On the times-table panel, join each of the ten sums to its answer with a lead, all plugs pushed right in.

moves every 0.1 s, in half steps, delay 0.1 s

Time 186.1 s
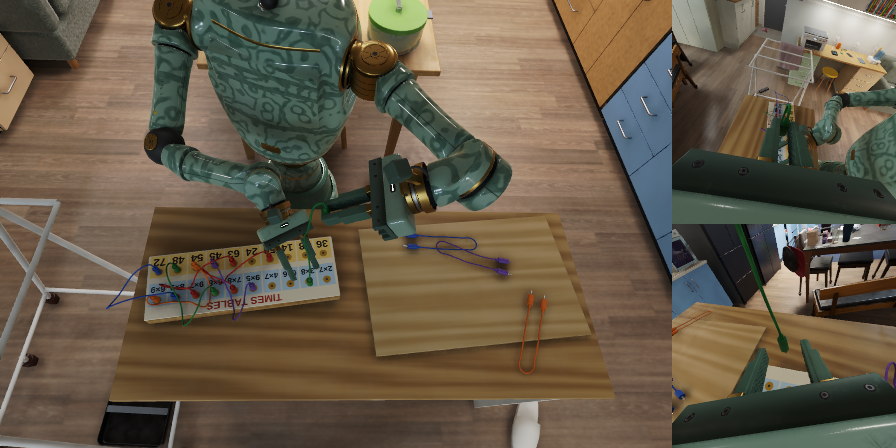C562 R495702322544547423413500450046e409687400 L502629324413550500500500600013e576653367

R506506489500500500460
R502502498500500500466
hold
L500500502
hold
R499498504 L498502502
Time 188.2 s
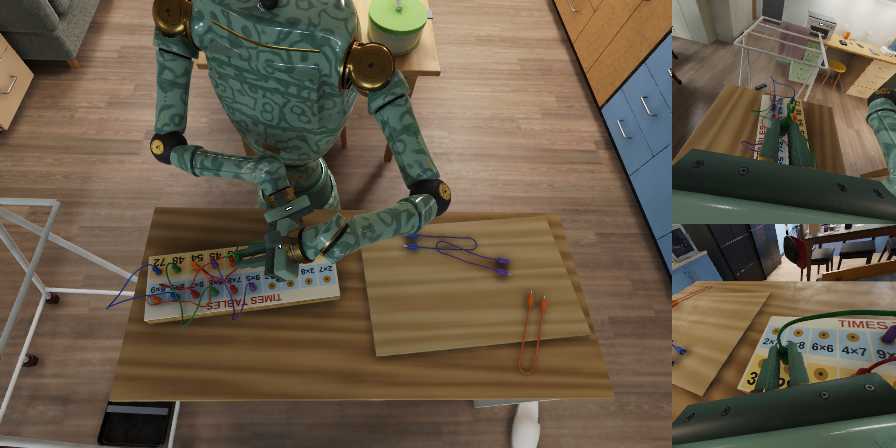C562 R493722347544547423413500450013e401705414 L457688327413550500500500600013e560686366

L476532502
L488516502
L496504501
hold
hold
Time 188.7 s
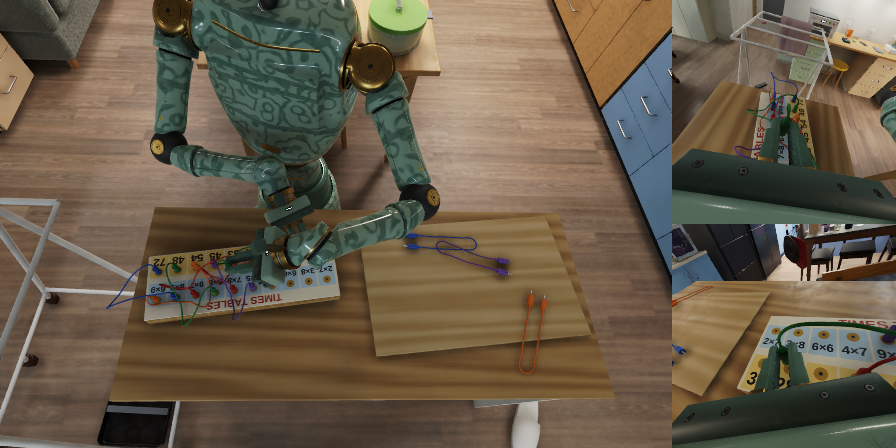C562 R493722347544547423413500450013e401705414 L452694327413550500500500600013e557688366

hold
R500502502
R499504504
R498508502
R500510502
R500510500
R500510500
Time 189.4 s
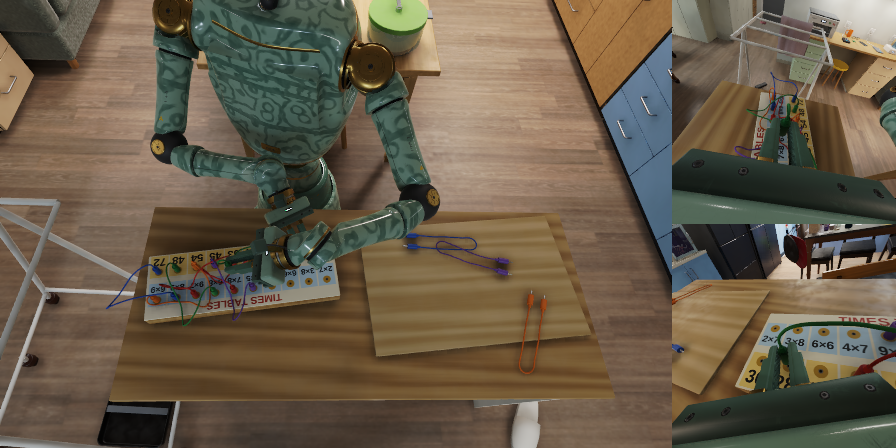C562 R493724348544547423413500450013e401706414 L452694327413550500500500600013e557688366

R500510502
R500514502
R500514500
R500514500
R500516500
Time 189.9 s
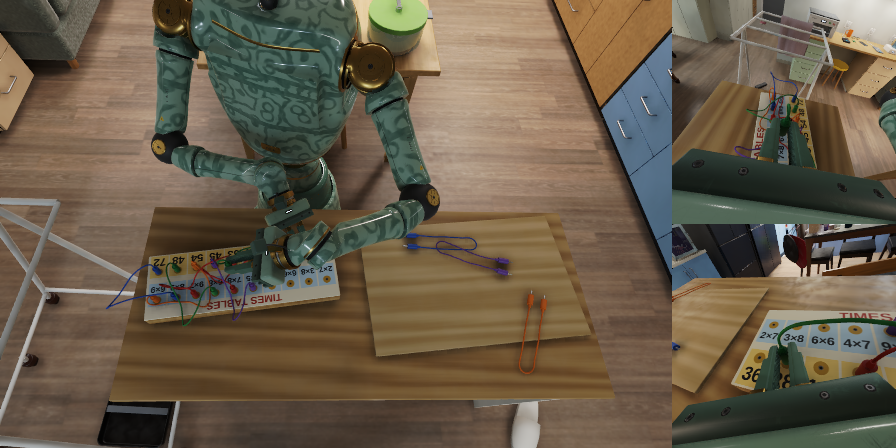C562 R493727348544546423413500450013e401707415 L452694327413550500500500600013e557688366

R500518500
R500520500
R500520500
R502524500
R502528500
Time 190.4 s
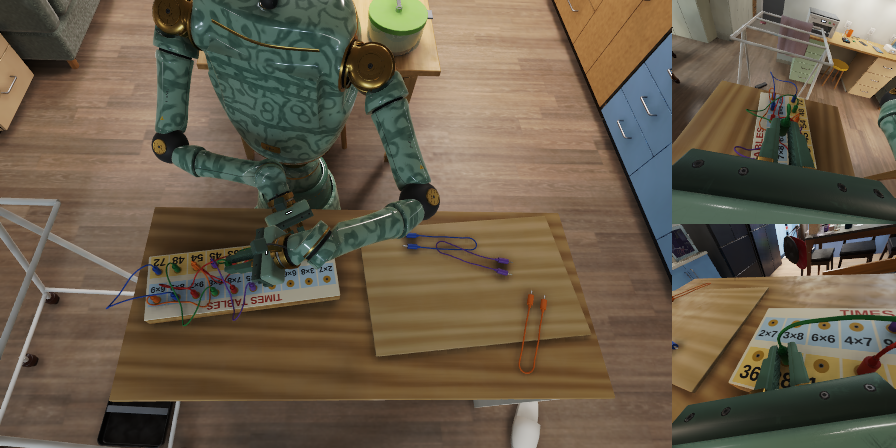C562 R493728348544545422413500450013e401708416 L452694328413550500500500600013e557688366

R500530500
hold
hold
hold
R500516500
R500504500507498505512
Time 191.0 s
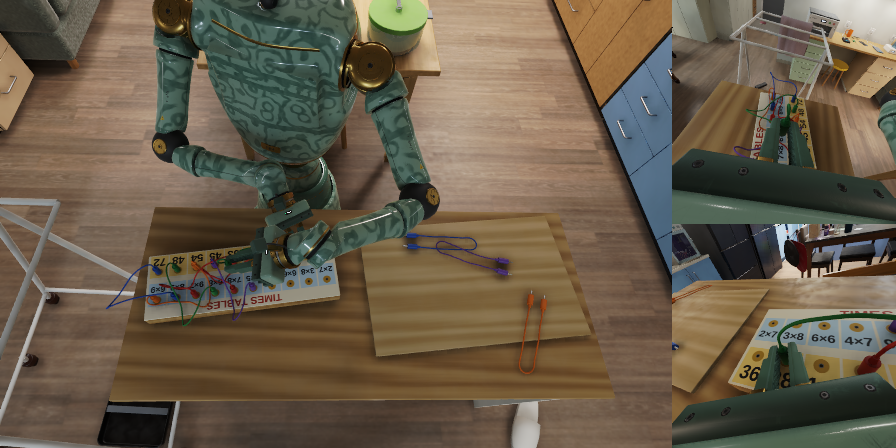C562 R493728348545544422413500450013e401708416 L452694328413550500500500600013e557688366

R502500502
R502494500
hold
R498496502 L500500502
R492488514 L493512505
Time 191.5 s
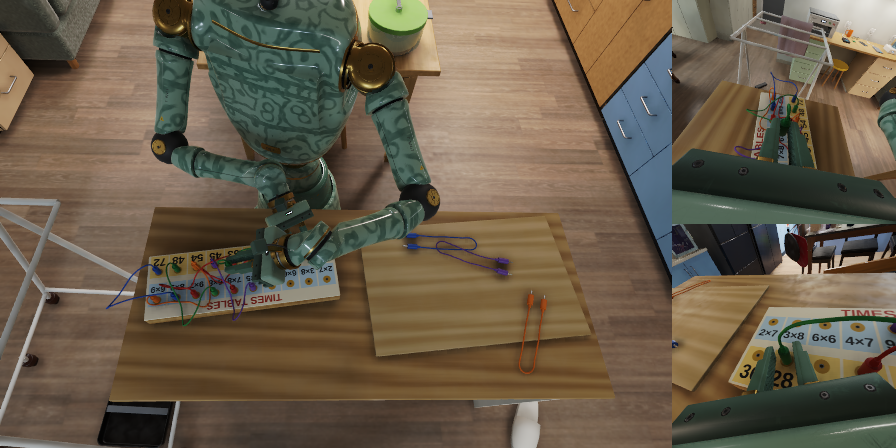C562 R493728348545547424414500450025e401707415 L452694327413550500500500600013e557688366

R486476525 L486526511
R482456536507502503500 L481544520
R479434540516502509500 L489558520
R481414540525500516500 L532554510
R485404539532498521500 L577544496
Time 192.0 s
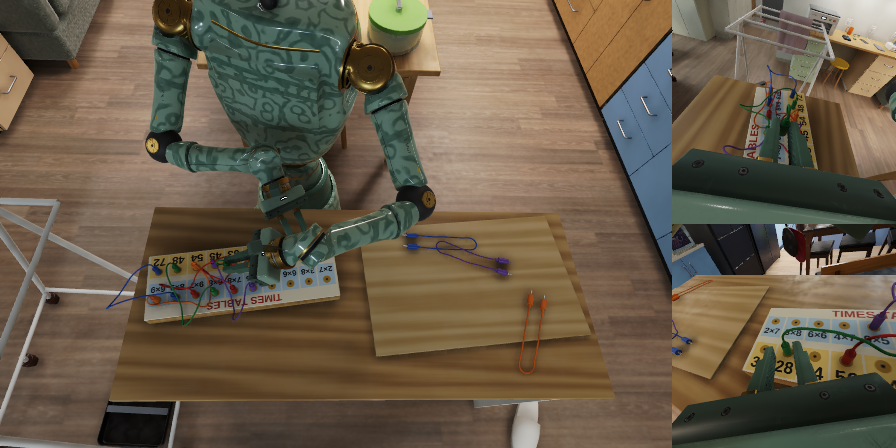C562 R488716356542555428413500450025e398703412 L450705331413550500500500600013e559694370

R490408534534498520500e544448451 L596540489
R493418530529500517500 L590542490
R492438522523500514500 L556550494
R492458514516500511500 L524556500
R495478505 L506548501
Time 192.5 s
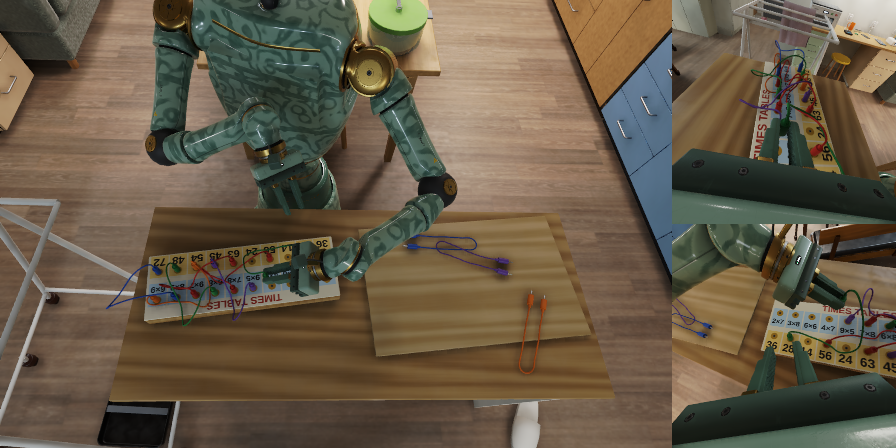C562 R486695364532577445414500449025e406689401 L470717329413549500500500600013e571695379

R500492502 L501532504
L501516504
hold
hold
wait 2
L498500500498500500500
